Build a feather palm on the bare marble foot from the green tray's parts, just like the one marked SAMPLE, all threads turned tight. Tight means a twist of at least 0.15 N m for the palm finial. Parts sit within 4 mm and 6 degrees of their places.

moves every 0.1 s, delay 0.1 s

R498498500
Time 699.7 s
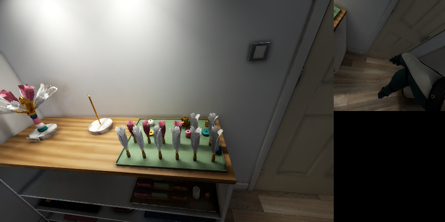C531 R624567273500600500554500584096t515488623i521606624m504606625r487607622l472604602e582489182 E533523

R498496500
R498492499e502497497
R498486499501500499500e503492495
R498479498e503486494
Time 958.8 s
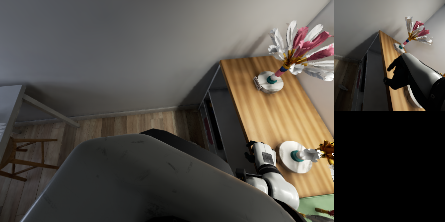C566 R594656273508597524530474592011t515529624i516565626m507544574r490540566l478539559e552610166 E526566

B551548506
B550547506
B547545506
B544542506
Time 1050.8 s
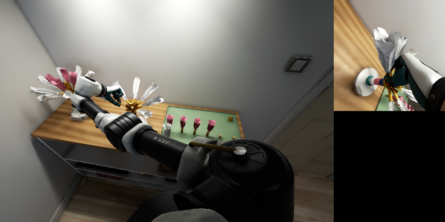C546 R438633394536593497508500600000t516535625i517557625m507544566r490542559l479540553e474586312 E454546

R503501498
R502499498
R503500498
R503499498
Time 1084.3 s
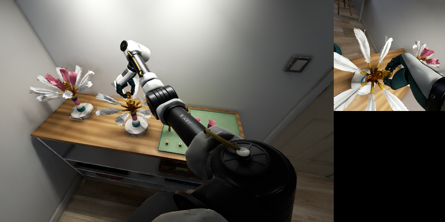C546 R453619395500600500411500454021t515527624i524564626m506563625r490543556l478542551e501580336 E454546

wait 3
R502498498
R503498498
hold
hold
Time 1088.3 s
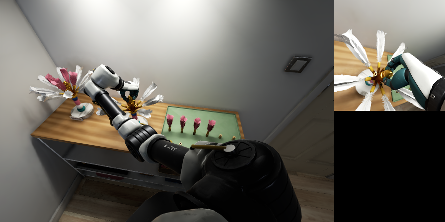C546 R456624393498600502576501565021t516527624i524564625m506563625r490543556l478542551e482596314 E454546

R502499498500518499500
hold
hold
R501498498500500500500i499496499m500498499
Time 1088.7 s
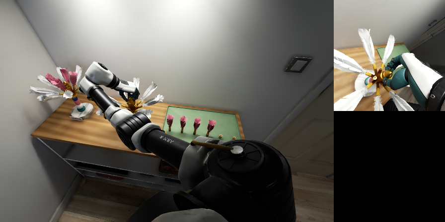C546 R456624392499600502589500545021t516527624i524563625m506562625r490543556l478542551e480591315 E454546

hold
hold
hold
R501499498500496500500t500508498i499496499m500499500
R501500498500491500500t500503500i500498500
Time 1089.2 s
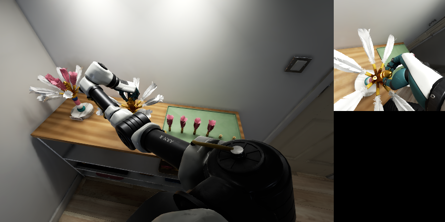C546 R456623392499600502589500545021t516527624i524563625m506562625r490543556l478542551e480591315 E454546

R501500499500476500500t500499500i500501500m500501500
R501500499500461500500t499497500i500503500m500503500
R501499499500450500500t499496500i500504500m500504500
R500498500500446500500
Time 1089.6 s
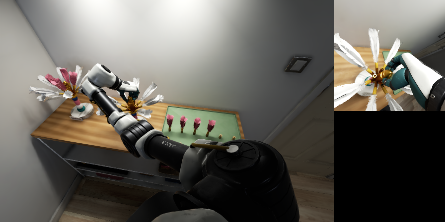C546 R456624392498600501565501576026t517524624i524566625m506564625r490543556l478542551e487604310 E454546

R499498500501445501500t499500500i500503500m500504500r500499501l500499501
R499498499501445501500r500500503
R499498499501445500500m500503500r500499504l500499504
R499497499500446500500r500500505l501499504
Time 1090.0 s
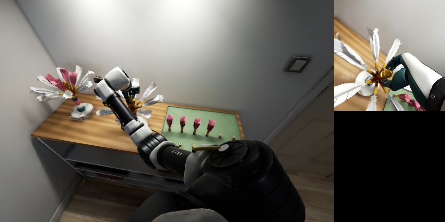C546 R456624393498600499482500598030t516523624i524569625m506569625r490542558l478541552e500613311 E454546

R499498499500446500500r500498506l501499506
R499498499500445501500r500500504
R499498498500445501500r500500502l500499504
R499497498499445501500r500500502l500500502
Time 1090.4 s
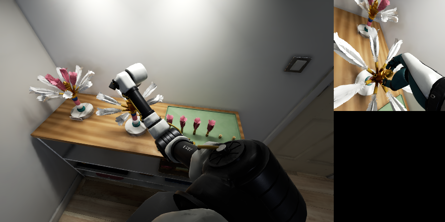C546 R455624393500600499418501557031t516524624i524569625m506569625r490542564l479539558e513611321 E454546

R499497498499445501500
R499497498499447501500
R499497498500453501500r500499501
R500497498500460501500
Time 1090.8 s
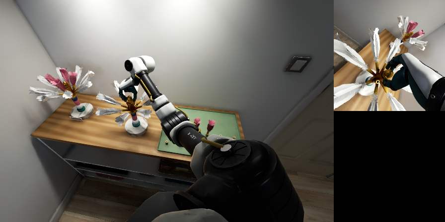C546 R455624392501600498400501494031t516524624i524569625m506570625r490541565l478539559e511597331 E454546

R500497497500466500500
R500497497500477500500
hold
hold
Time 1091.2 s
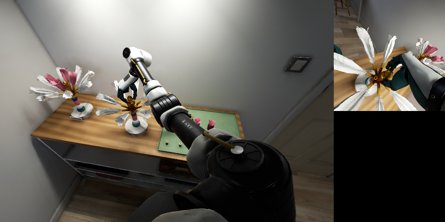C546 R455624392501600498411500455031t516524624i524569625m506570625r490540566l478539559e504586335 E454546

hold
R502498498501500500500t499505500i500495500m500496500
R503498497502500501500
Ri500495500m500496500
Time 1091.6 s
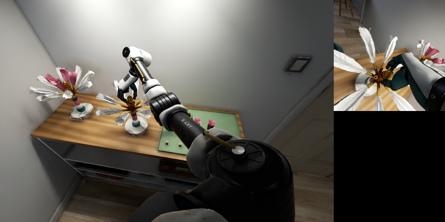C546 R455624392501600499411500454027t515526624i524567625m506568625r490540566l478539559e505587334 E454546

R501499498501503500500t500505500i500495500
R501499499501517500500t501501500i500499500m500499500
R501499499500531500500t501505499i499498499m500498499r500500499
R502499498500541500500t501509497i498496498m500496498r500500497l500500498
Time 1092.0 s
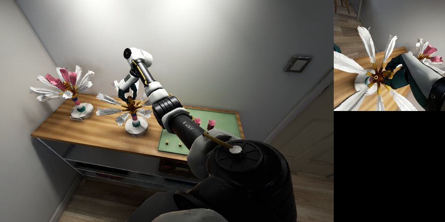C546 R456624392500600500403500475023t515528625i524565626m506567625r490540566l478539559e511595332 E454546

R501498498500548500500t501511497i498494498m500494498l501500497
R500498498500552500500i499493498r500500497
R500498498500554500500t501508498r500500497l501501498
R500498498500555500500r500500497l501501498
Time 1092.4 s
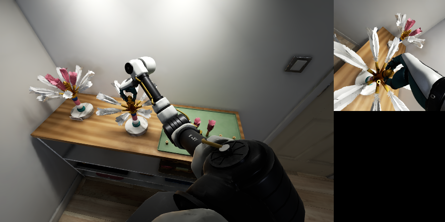C546 R455624392500600499411500545021t515530624i524565625m506567625r490540562l479540556e515610322 E454546

R500498498500555500500r500500497l500500498
R501498499500555499500r500500497l500500498
R501498499500555499500
R501498499500555499500t500508498r500501497l500501498
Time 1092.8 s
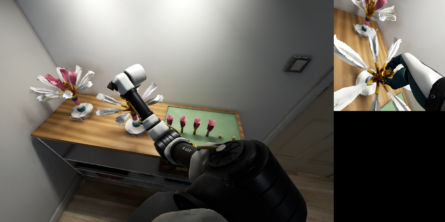C546 R455624392499600499460501592021t516530624i525565625m506567625r490540559l479540554e502614311 E454546

R501498498501555498500t499507498l500501498
R501498498500555498500t499508498
R501498499500554499500t499507498i498494498m500495498r499501499l500501498
R501498499501552499500t500508498
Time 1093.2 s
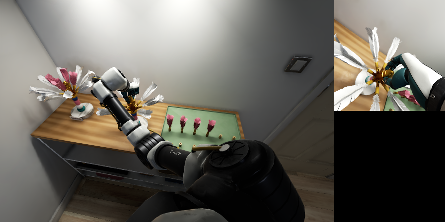C546 R455624392499600499546501589021t515529624i524564625m506566625r490541557l478541552e488606309 E454546

R501498498501548499500t500509497r499501499
R501498498500544500500i499495499r500502499
R502498498500530500500
R502498498500514500500
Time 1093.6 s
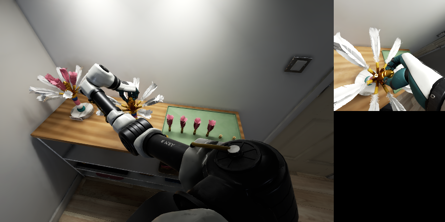C546 R455624392500600500586500551021t515529624i524564625m506566625r490543556l478542551e480590315 E454546

hold
hold
R501498498
R501498498500499500500t500508498i499496499
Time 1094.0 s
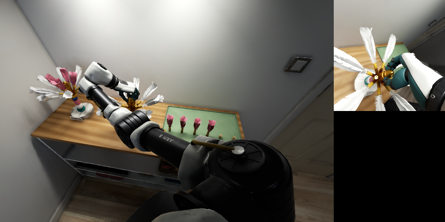C546 R456624392500600500589500545021t515529624i524564625m507566625r490543556l478542550e479589316 E454546

R500498498500497500500t500504500i500498500m500498500
R500498498500493500500t500499500i500501500m500501500
R501498498500480501500t500497500i500503500m500503500
R501499498499465501500
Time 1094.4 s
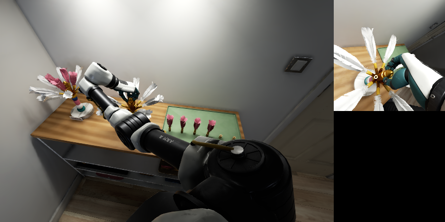C546 R456624392500600500583500556025t516527624i524566626m507567625r490543556l478542550e481594314 E454546

R501499498500454501500m500503500
R501498498500448500500m500501500
R501498499501447500500
R500499499501445500500
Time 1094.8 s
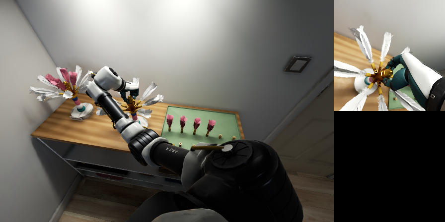C546 R456624392500600499527501596028t515526624i524568625m507569625r490543556l478542550e491609309 E454546

R500499499500445500500
R500498499500446500500
R501497499500446500500
R500498498500445501500
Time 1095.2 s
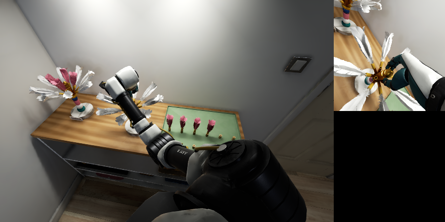C546 R456624392501600500451501587028t515526624i524568625m507569625r490543556l478542550e506614313 E454546

R500498498500445501500
R500498499499445500500
R500498499499446500500
R500498499499446501500
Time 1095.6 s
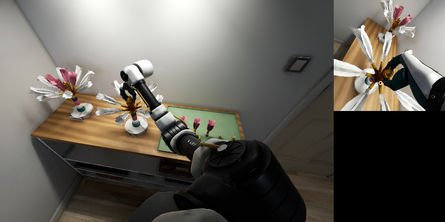C546 R455624392501600500404501527028t515526624i524568625m507569625r490543556l478542550e515607325 E454546

R500498499499451501500
R501497499499456501500t500499500i500502500r500499502l500499501
R500497499500462500500r500497503l501497503
R500497498500474500500r500497503l501498505
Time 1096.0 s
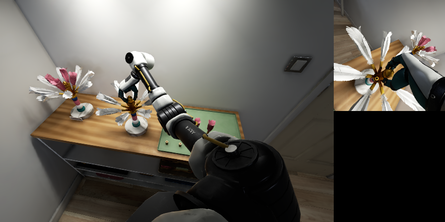C546 R455624392500600500407500464029t515525624i524569625m507569625r490542557l478541552e508591333 E454546

Rr500499506
R501498497500498500500t500499500m500501500r500500505l500500503
Rr500500504
Rt500502501i499496500m500497501r500500504l500500504
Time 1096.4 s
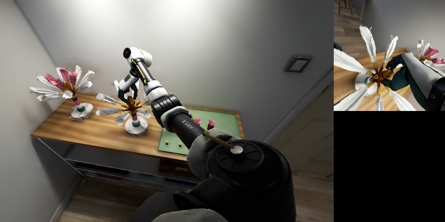C546 R455624392500600500411500454030t515524624i524569625m507570625r490541563l478539556e505588334 E454546

Rt500503501i499495500
Rt500504500i500495500m500495500
Rt500505500i500497500m500499500
R501498498t500505500i500500499
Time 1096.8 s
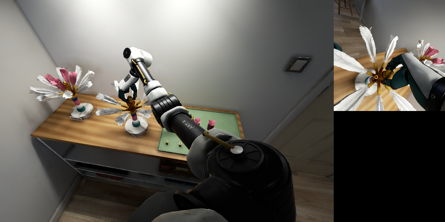C546 R455624392500600500411500455024t515528625i524565626m507567626r490541566l478539559e505588334 E454546

Rt500503499i500498499m500497499
Rt500506498i499495499m500495498r500500498l501500499
Rt501510497i499493499m499492497r500500497l501500497
hold
Rt501510497i499494498r500500497
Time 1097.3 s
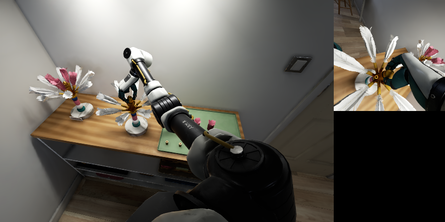C546 R456624392500600500411500455021t515529624i524564625m506566625r490541564l479539558e506588334 E454546

R501498499501501500500r500500497l500500498
R501498499501512500500l500500498
R501498499500526500500r500500497l500500498
R501498498500536500500r500500497l501501498
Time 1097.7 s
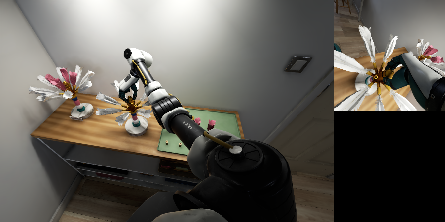C546 R456624392500600500406500465021t515529624i524564625m506566625r490540561l479540555e510594332 E454546

R501498498500544500500
R501498498500551500500r500501497l500501498
R500498498500554500500
R500498498501555500500
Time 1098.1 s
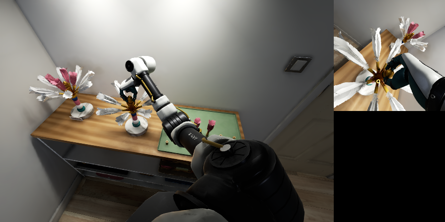C546 R456624392500600499404500529021t515530624i524565625m506566625r490541558l479541553e516609323 E454546

R500498498501555499500r499501499l500501499
R501498498500555499500
R501498498500555499500
R501498499500555499500t500509498i499493499r500501499l500500499
